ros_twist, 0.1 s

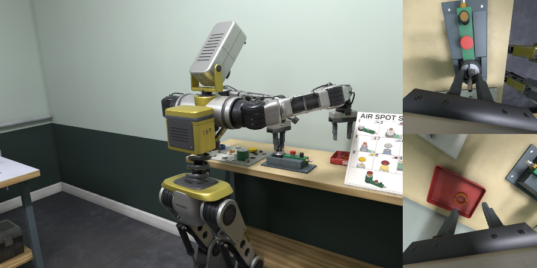R 566 -344 116, 0 0 -100, -74 68 0, 55. L 387 -121 84, 0 0 -100, -97 26 0, 28. Base. Camera -975 -908 536, 71 67 -23, 67 -74 -6

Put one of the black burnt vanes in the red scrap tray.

right_twist: {linear: {x: -0.057, y: 0.045, z: 0.055}, angular: {x: -0.02, y: -0.05, z: -1.74}}
right_gripper: {position: 0.052}
left_twist: {linear: {x: 0.002, y: 0.002, z: 0.013}, angular: {x: 0.00, y: 0.00, z: 0.52}}
left_gripper: {position: 0.025}
cmd_vel: {linear: {x: 0.000, y: 0.000}, angular: {z: 0.00}}
